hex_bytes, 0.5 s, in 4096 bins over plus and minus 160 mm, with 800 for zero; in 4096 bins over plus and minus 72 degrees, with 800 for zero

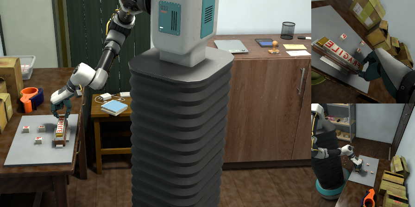R -384 889 1600, -1 99 17, -100 1 -10, 10, tips 15 29 124, 15 64 125, 7 45 63, -10 43 56, -22 42 51. Base. Camera 1712, 1 46 89, 100 -1 0

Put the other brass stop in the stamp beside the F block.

7FD7FF81B800800800FFF8088367F38127D37F48018037F98027F48008008027FF800800800
